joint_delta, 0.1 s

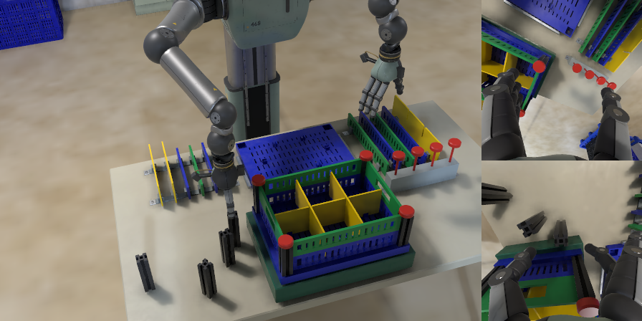R joints 100 36 -125 72 -64 17 -45, 626 -330 200, 0 1 -100, -99 14 0, 79, tips 0 -52 145, 23 101 131, 0 45 146, -23 101 131. L joints 127 26 -127 92 -71 31 80, 578 199 398, 0 2 -100, -34 94 2, 126, tips 0 76 145, 23 -74 147, 0 -74 147, -23 -74 147. Torso joints 869. Base. Camera 1720 -583 1314, -73 20 -65, 31 95 -6

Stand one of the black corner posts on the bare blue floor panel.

R482497499491516492499491t500507500i500501499m500490499r500501499
